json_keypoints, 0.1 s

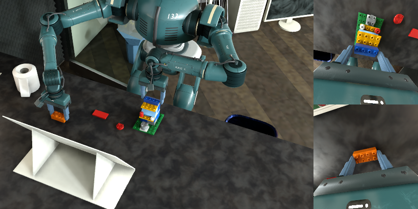R 522 -284 21, 0 0 -100, 0 -100 0, 62. L 352 76 115, 1 0 -100, 1 -100 0, 74. Base. Camera 1390 462 1169, -67 -24 -70, -37 93 4
{"right": {"points": [522.2, -284.2, 141.1, 522.3, -243.1, 21.0, 522.5, -325.6, 21.1]}, "left": {"points": [351.4, 75.8, 235.5, 352.9, 28.3, 115.6, 351.8, 122.8, 115.4]}, "base": [0.0, 0.0, 0.000]}

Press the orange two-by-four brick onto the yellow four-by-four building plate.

{"right": {"points": [520.7, -279.0, 150.2, 520.9, -242.7, 30.2, 521.1, -315.5, 30.3]}, "left": {"points": [351.5, 75.9, 236.5, 352.9, 28.3, 116.6, 351.8, 122.8, 116.3]}, "base": [-0.1, -0.1, 0.000]}
